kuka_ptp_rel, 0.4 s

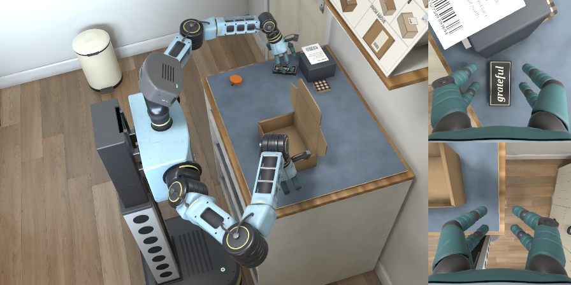R joints 133 67 -112 131 -77 87 -29, 392 -223 162, 21 0 -98, 0 -100 0, 39, tips 18 -27 131, 19 28 131, -19 28 131, -19 -28 131. L joints 101 56 -110 63 -69 60 -116, 633 403 61, 37 -19 -91, -47 -88 0, 72, tips 18 44 131, 19 -44 131, -19 -44 131, -19 44 131. Torso joints 622. Base. Camera 70 -973 1422, 9 61 -78, 96 -26 -10

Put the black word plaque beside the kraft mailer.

R: GRIP(39.7)
L: PTP_REL {A1 -2.60, A2 -0.07, A3 -0.03, A4 0.05, A5 -0.01, A6 -2.61, A7 -0.42}
L: GRIP(72.0)
